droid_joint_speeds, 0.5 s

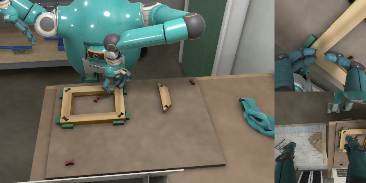R joints 57 134 2 115 -37 102 126, 290 -330 270, 0 0 -100, 0 100 0, 126, tips 0 -75 146, 12 74 147, -12 74 147. L joints 130 53 -88 129 -75 75 52, 339 46 36, 0 0 -100, 66 -75 0, 24, tips 0 21 129, 12 -20 130, -12 -20 130. Torso joints 405. Base. Camera 1339 38 950, -73 7 -68, 10 100 0

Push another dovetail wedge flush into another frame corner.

[0.00, 0.00, 0.01, 0.00, 0.00, 0.00, 0.00, 0.00, 0.000, 0.000, 0.000, 0.000, 0.000, 0.000, 0.000, 0.000, 0.000, 0.02, 0.23, 0.09, 0.05, 0.13, 0.11, -0.25, 0.80, 0.000, 0.000, 0.000, 0.000, 0.000, 0.000, 0.000, 0.000, 0.000, 0.000, 0.000, 0.000, 0.000]
